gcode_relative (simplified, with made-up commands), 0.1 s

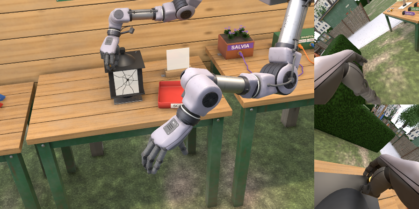R 535 -383 232, 0 0 -100, 66 75 0, 29, tips 15 26 124, 22 68 125, 5 73 126, -11 40 66, -27 38 59. L 593 425 346, 0 0 -100, -100 0 0, 96, tips 15 12 123, 26 -105 124, 5 -106 125, -16 -106 122, -40 -102 103. Base. Camera 847 1102 1026, -27 -78 -57, -93 36 -4

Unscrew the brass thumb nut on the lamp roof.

T1 G91 G1 X6.4 Y5.2 Z0.1 A0.0 B0.0 C0.0 S25.1
T1 M100 (middle) 0.0 -2.2 -0.4
